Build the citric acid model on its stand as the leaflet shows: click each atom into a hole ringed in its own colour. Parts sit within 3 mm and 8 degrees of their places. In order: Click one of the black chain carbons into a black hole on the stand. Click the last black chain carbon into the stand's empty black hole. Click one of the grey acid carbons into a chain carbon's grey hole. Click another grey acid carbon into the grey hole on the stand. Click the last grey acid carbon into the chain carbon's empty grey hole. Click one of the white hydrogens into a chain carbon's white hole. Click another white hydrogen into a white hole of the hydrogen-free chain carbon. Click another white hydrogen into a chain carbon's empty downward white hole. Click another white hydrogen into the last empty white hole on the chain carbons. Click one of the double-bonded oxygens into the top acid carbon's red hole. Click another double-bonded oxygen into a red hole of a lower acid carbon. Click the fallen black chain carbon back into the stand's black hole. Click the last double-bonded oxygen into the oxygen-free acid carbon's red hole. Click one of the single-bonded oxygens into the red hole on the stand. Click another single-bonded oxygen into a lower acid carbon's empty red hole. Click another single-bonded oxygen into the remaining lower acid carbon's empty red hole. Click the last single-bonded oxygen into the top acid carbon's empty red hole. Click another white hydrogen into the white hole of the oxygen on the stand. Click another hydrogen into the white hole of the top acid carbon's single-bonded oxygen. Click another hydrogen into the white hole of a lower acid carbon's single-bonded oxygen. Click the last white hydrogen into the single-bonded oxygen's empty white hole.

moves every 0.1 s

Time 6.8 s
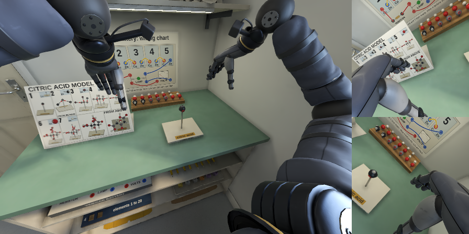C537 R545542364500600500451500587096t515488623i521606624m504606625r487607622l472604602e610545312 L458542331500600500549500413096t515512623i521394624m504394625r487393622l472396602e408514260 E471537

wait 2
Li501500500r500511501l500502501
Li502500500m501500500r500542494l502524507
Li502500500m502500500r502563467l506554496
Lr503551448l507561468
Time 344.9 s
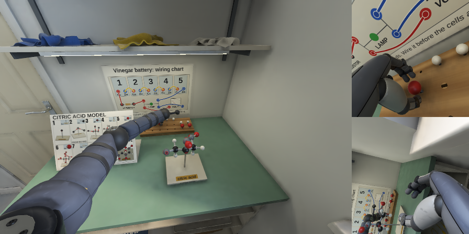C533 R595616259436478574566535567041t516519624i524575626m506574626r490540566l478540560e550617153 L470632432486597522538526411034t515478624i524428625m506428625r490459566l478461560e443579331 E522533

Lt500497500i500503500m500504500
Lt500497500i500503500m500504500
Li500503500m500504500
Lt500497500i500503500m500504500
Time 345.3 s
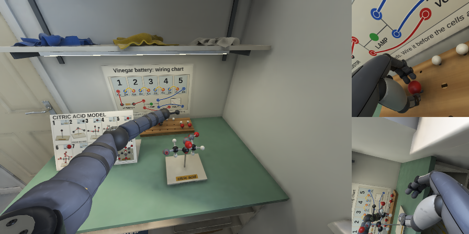C533 R595616259436478574566535567041t516519624i524575626m506574626r490540566l478540560e550617153 L470632432486597522538526411028t515475624i524431625m506433625r490459566l478461560e443579331 E522533

Lt500497500i500503500m500504500
Lt499497500i500503500m500504500
Lt499502500i500503500m500499500
Li500503500m500499500
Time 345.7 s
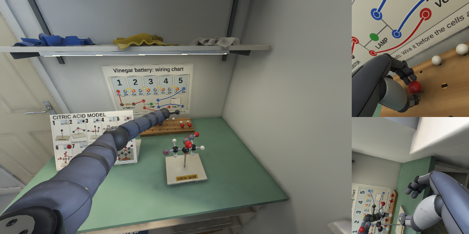C533 R595616259436478574566535567041t516519624i524575626m506574626r490540566l478540560e550617153 L470632432486597522538526411025t515475624i524435625m506435625r490459566l478461560e443579331 E522533

Li500504500
Lt500496500i499500500m500502500
Lt501493499i499500500m500503499r500500497l501499498
Lt501495499
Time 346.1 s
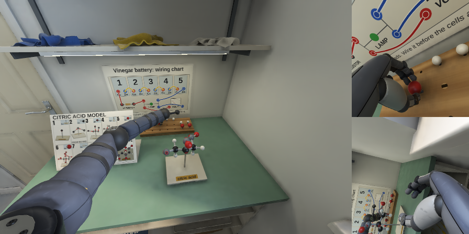C533 R595616259436478574566535567041t516519624i524575626m506574626r490540566l478540560e550617153 L470632432486597522538526411023t515473624i523435625m506435625r490459565l479461559e443579331 E522533

Li500502499m500503499l501500497
Lt500496499i500503499r500500497l500500498
Lt500495499l500500498
Lr500500497l500500498
L500499500l500499498
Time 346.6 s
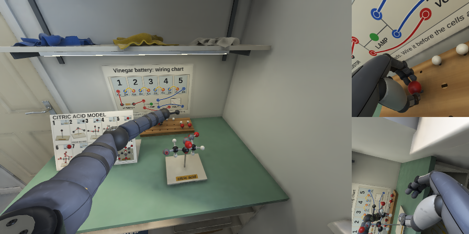C533 R595616259436478574566535567041t516519624i524575626m506574626r490540566l478540560e550617153 L470632432486597522538526411022t515473624i524435625m506436625r491459561l479461555e443579331 E522533

L500492500r499499498
L500485500
L500481500e495489502
L500482500
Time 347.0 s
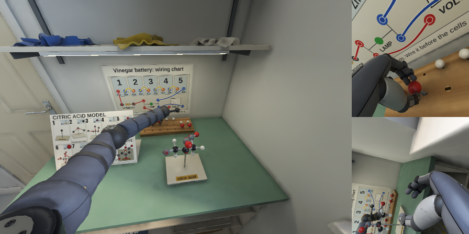C533 R595616259436478574566535567041t516519624i524575626m506574626r490540566l478540560e550617153 L470627432486597522538526411022t515473624i524435625m506436625r490459559l478460554e442576332 E522533

L500488500
hold
hold
hold
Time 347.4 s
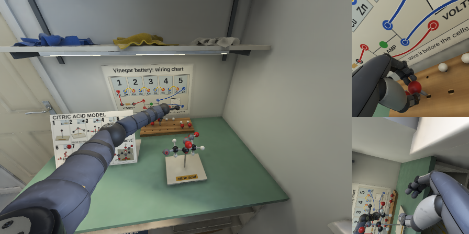C533 R595616259436478574566535567041t516519624i524575626m506574626r490540566l478540560e550617153 L470624432486597522538526411022t515473624i524435625m506436625r490459559l478460554e441575332 E522533

R495498510503497497500t499505500i500493500m500494500e512503502 L502496497498497496500t499495499r500499499l500500499
R489495522506493494500e524507506 L504491493494495491500
R482493534508489491500t500505500i500493500m500494500e528515517 L508489487491493486500
R477490542510487489500t500505500i500493500m500494500 L511491481488492481500
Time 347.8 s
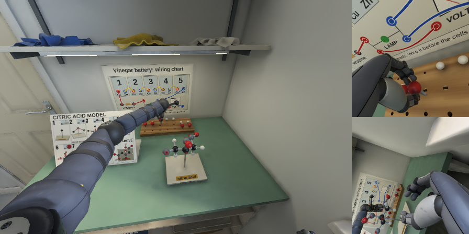C533 R588613270426478563559521578028t515524624i524567626m506568626r490540566l478540560e558620156 L473620427500599512548510413022t514473624i524436625m506436625r490458559l478460553e440573332 E522533

R470487548512486486500t500504500i500493500m500494500 L513493475487492478500
R466484550513486485500t500504500i500493500m500494500 L514495470486493475500t500494499m500503499
R464483550514486484500t500505500i500493500m500494500 L514497466486494473500t500493499i500503500r500500499l501499499
R463482550515486483500t500505500m500494500 L514498463487495472500t501492499m500504499r500500498e467510489
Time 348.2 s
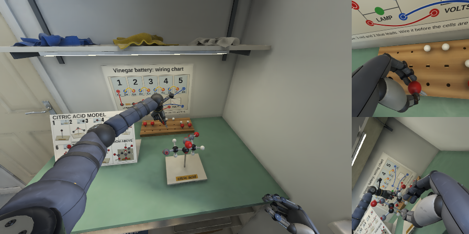C533 R573607291410486541543492590015t515530625i524558626m506560626r490540566l478540560e569632176 L481618413537593494554474420022t514473624i524436625m506436625r490458558l478459553e432575330 E522533

R464481551515486483500t500505500 L513500460489496472500r500499498l500499498e461513484
R464481551514486483500t500505500i500499499m500497499 L512501457491497471500t501492498i499505498m500505498
R463480551514485482500t500505500 L510503454493498470500t501491498m500506498
R463479551515485481500t500507497i499496498m500496498r500500499l501500499 L507504452495498469500
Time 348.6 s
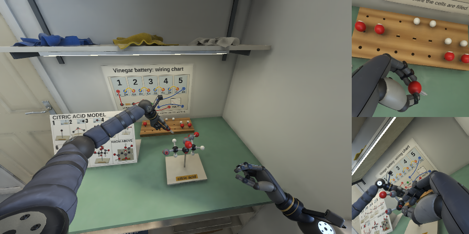C533 R557599312402504518516463592006t515536625i524556625m506556625r490540566l478540560e580636205 L487618394572568487539445427021t514473624i524436625m506437625r490457557l478458551e414582321 E522533

R463479550515485481500t500502500i499500500m501500500r500499500l500499500 L504505451497498469500
R462479550515484481500 L500506450498499469500
R461479549515484480500i500502501m500502501 L494508450498499469500e452499454
R461480545514486481500e513464570 L488509451499498470500
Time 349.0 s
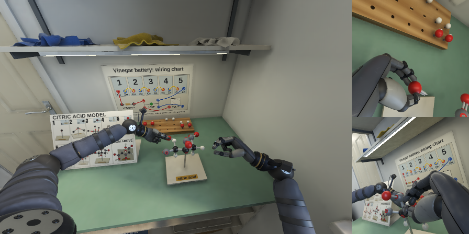C533 R542592330404526500485445582004t515537624i523556625m507556625r490540566l478539559e585628240 L488619375593534488516432429021t514473624i524437625m506437625r490457557l478458551e393586303 E522533

R468486534511489485500r500501500e515465551 L483507459499497476500
R478491523508492489500e513470535 L481504467499497482500
R483493518507494491500e509474528 L482501470499497486500
R485495515506495492500e505478522 L483501475499498489500
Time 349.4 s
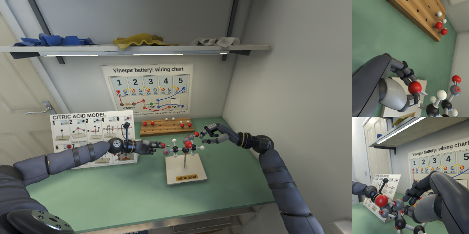C533 R531588341411545492463440571005t515537625i523556625m506557625r490540566l478539560e591615258 L481619360600506492499429430021t514473624i524437625m506437625r490457557l478458551e380579289 E522533

R487498510504497494500e500486516 L484499481498499494500
R490500507502497496500 L485497485498500497500
R492500505502497496500 L487496486498500497500
R492499504503497496500 L488497486497500497500
